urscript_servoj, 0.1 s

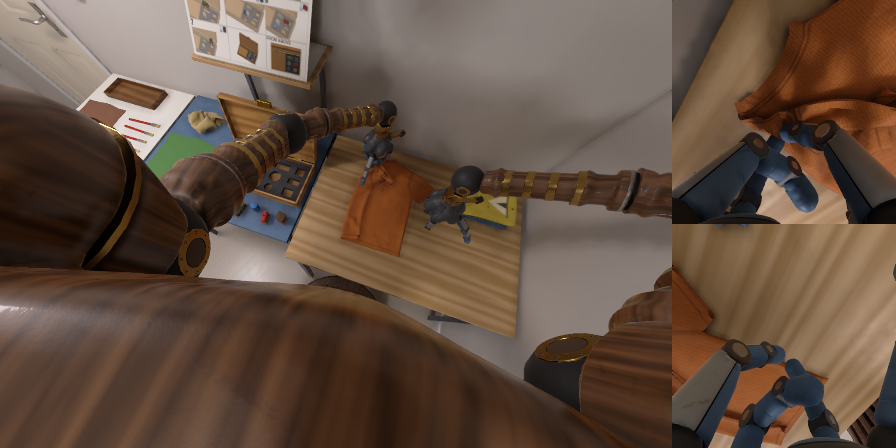R joints 47 87 -129 117 65 -61 -81, 520 -234 120, 0 -5 -100, -94 34 -2, 7, tips 0 -11 176, 140 0 161, 0 15 179, 26 0 113. L joints 12 59 -88 49 65 -72 123, 787 54 32, 0 -1 -100, -14 -99 1, 0, tips 0 7 177, -26 0 114, 0 -13 179, -140 0 160. Torso joints 494. Base. Head 18 69. Camera 92 16 932, 34 12 -93, 31 -95 0
servoj([0.8210, 1.5113, -2.2526, 2.0442, 1.1396, -1.0577, -1.4160]) # right
rq_move(246) # right
set_thumb([0.000, -0.011, 0.176]) # right
set_index([0.140, 0.000, 0.161]) # right
set_middle([0.000, 0.015, 0.179]) # right
set_ring([0.026, 0.000, 0.113]) # right
servoj([0.2136, 1.0322, -1.5344, 0.8636, 1.1294, -1.2496, 2.1457]) # left
rq_move(255) # left
set_thumb([0.000, 0.007, 0.177]) # left
set_index([-0.026, 0.000, 0.114]) # left
set_middle([0.000, -0.013, 0.179]) # left
set_ring([-0.140, 0.000, 0.160]) # left
set_torso([0.494])
set_base([0.000, 0.000, 0.0000])
set_head([0.3194, 1.1974])

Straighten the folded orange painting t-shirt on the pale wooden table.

set_thumb([0.000, -0.012, 0.177]) # right
set_ring([0.026, 0.000, 0.114]) # right
servoj([0.2357, 1.0320, -1.5348, 0.8821, 1.1253, -1.2584, 2.1404]) # left
set_thumb([0.000, 0.003, 0.174]) # left
set_middle([0.000, -0.005, 0.175]) # left
set_base([0.000, 0.000, 0.0001])
